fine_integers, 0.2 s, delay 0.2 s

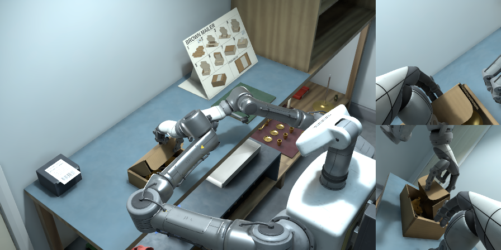R 648 -173 90, 23 39 -89, 45 77 46, 50, tips 13 16 134, 25 83 135, 7 82 136, -11 43 71. L 679 -38 138, 17 1 -98, -98 -3 -17, 48, tips 13 -18 134, 25 -81 135, 7 -82 135, -11 -44 69. Base. Camera -194 887 1289, 49 -59 -64, -78 -63 -2
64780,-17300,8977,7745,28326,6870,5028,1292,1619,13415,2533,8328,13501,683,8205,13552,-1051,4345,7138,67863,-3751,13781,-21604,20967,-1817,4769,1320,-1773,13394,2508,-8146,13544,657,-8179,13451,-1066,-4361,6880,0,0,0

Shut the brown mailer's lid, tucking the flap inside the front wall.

64790,-17550,9179,7744,28383,6852,5257,1333,1671,13418,2534,8447,13503,681,8461,13549,-1051,4334,7081,67237,-3801,10443,-20676,20189,-3278,3461,1270,-2121,13383,2599,-8127,13544,659,-8221,13550,-1065,-4466,6442,-10,0,1
